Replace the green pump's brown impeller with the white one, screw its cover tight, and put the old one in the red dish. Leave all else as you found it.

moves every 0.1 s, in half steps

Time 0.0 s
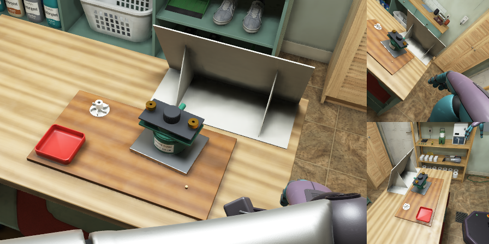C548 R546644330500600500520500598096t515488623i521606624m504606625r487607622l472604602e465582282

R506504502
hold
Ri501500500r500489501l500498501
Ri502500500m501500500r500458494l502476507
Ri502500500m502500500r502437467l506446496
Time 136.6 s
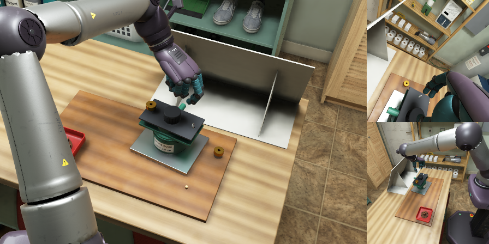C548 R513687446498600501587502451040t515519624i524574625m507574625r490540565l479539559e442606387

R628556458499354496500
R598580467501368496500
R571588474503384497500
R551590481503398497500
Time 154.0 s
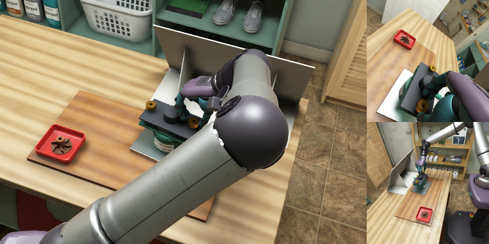C548 R518700439500600501410500543033t515523625i524570626m506571625r490540566l478539559e529613351

R499502496498350499500
R499502496496350499500
R499502498496348499500
R497502497496348499500
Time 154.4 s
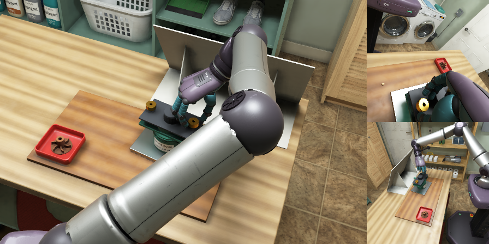C548 R518700439500600502407500464033t515523625i524570626m506571625r490540566l478539559e532625368

R496504499497348497500
R496506499497350497500t500502500i500498500m500499500
R496508499497364497500t500506500i500494500m500496500
R496508499497386497500m500496500
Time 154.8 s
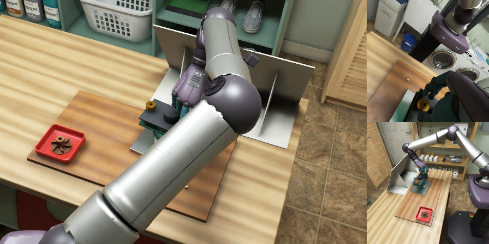C548 R518701439499600501462501408028t515525625i524568626m506569625r490540566l478539559e526629380

R496506499497420497500t500505500i500494500m500496500
Rt500500499i500494500m500496500
R498502499499480498500t500499500i500496500m500496501
Ri499499499m500496500
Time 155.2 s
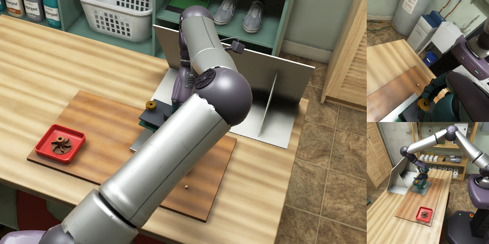C548 R518702439499600500495500400022t515527624i524563626m506564625r490540566l478539559e523628383

Ri499500499m500495500
Rt500502499i499496499m500499499
Rt500508498i499493499m500496498r500500499l501500499
Rt501514497i499490498m500494497r500500497l501500497
R499498498501506498500t501516496i499489497m500492497
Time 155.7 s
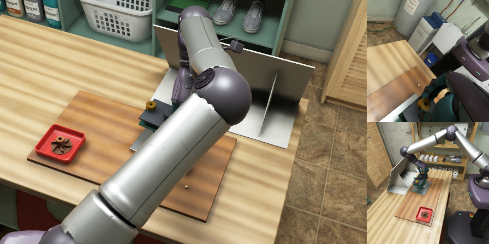C548 R518702439499600500496500400019t515528624i524563626m506562625r490540564l479539558e523628383

R499498498501524498500r500500497l501500497
R499500498500550500500r500500497
R501500498500588500500l501501498e525516484
R501500498500618500500t502513496i498491497m500494497r500500497l500500498
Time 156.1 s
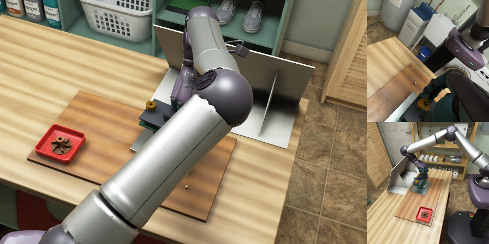C548 R518702439500600500475500403018t514529624i525562626m506562625r490540561l479539555e524629382

R501500498500638500500t503510497i498492497m500495498l500500498
R501500498500648500500t503512497r500501497l500500498
R501498498502650501500t504514496i498491497m499494498l500501498
R501498498502652501500t504516495
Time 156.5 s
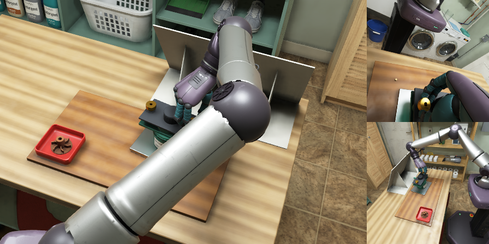C548 R518702439501600500414501448018t514528624i525561625m506562625r490541558l479540552e530627373

R501498498501652502500t504516496m500493498r500501499l500501499e519444385
R499498498501652502500l500501499
R499498498501652502500r499501499
R499500498502652501500
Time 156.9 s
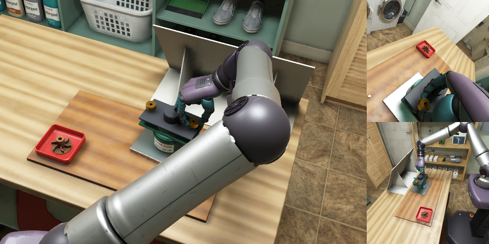C548 R518702439500600500404500528018t514528624i525561626m507561626r490542557l478541551e531617355

R499500496500652500500
R497500495500652500500
R497500495500652500500
R497500495501646498500t505517495i497491497m499494497r500501499
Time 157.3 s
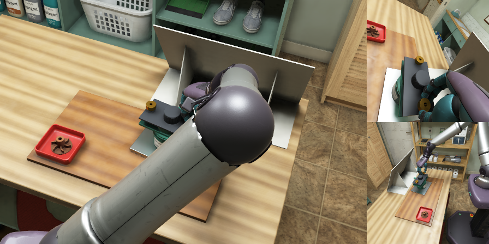C548 R518702439499600499456501590018t514528624i525561625m507561625r490542556l478541551e519601345

R498500493501620498500
R497500495503592497500
R497500495502568499500
R497500495501558498500e406470539
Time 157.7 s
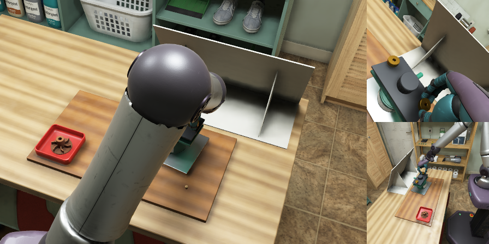C548 R518703439499600500513500599018t515528624i523561625m506561625r490543556l478541551e499591350

R495500495501556498500
R495500496501554498500
R495500496501550498500e393490549
R495500496501548498500
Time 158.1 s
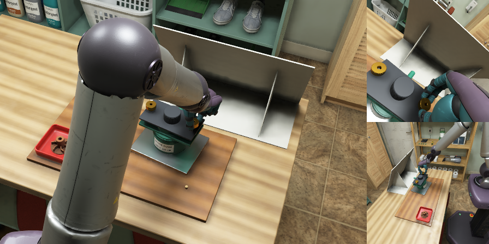C548 R519703439499600500542500591018t515529624i524562626m506561625r490543556l478541551e484588357

R497500497498548499500e396502548
R495500496498548499500
R497500497498548499500
R495500496499554498500e393522549
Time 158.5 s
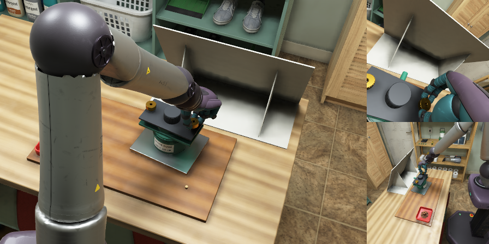C548 R519703439499600500564501577018t515529624i524562626m506561625r490543556l478541551e468588364

R497500497499568498500
R497500497499582498500e377544562
R496498499499598498500
R496498499499618498500
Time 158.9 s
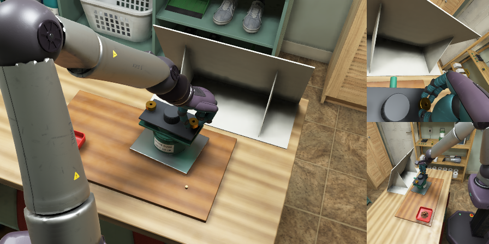C548 R519703439499600500589501545018t515529624i524562626m506561625r490543556l478541551e450594373

R496498499499634498500t505515496i498488496m500494498
R496498499499644498500
R496498499499648498500
R496500499498650499500
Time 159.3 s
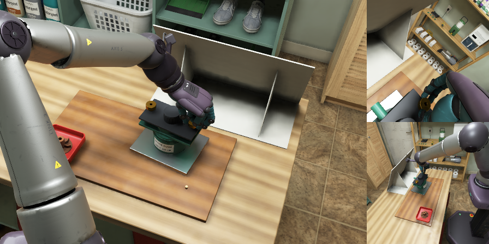C548 R518703439500600501596500471018t515529624i524562626m506561625r490543556l478541551e436610388

R498500499498650499500
R498500499499650502500
R498500499499650502500
R498500499499650502500
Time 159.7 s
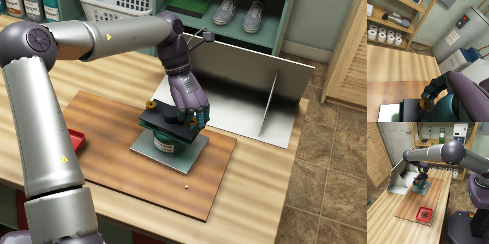C548 R518703439501600501544501410018t516529624i524562626m506561625r490543556l478541551e443624402

R500500500499650504500
R500500500499650504500
R501500498499642504500
R501500498499620504500
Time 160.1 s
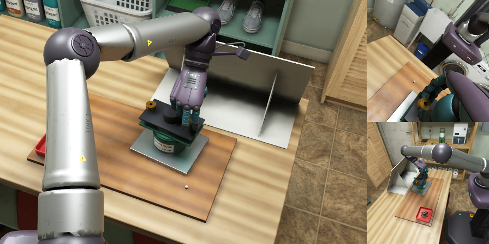C548 R518703439501600500465501407018t517529624i524563626m506561625r490543556l478541551e460631410

R501498498499590504500
R501498496501554502500t502515496m500495499
hold
hold
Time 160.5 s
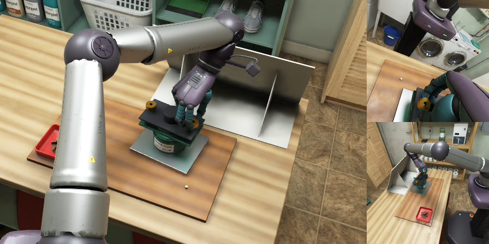C548 R518703439500600500431500427018t517529624i524562626m506561626r490543556l478541551e467632410

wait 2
R501500498
hold
Rt501510498i499493498m500497499
R501500498500502500500t500502500i500499500m500499500
Rt500498500i500502500m500502500
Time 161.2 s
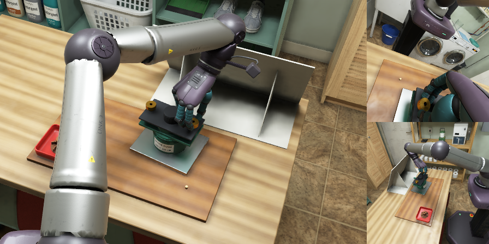C548 R518703439500600500430500428020t516527625i524563626m505561626r490543556l478541551e467631410

Rt500497500i500504500m500504500
R501498498500490500500t500493500i500508500m500510500r500499501l500499501
R501494496500470500500i500507500m500509500r500499502l501498503
R501490498500440500500t499499500i500504500m501505500r500498506l501498505
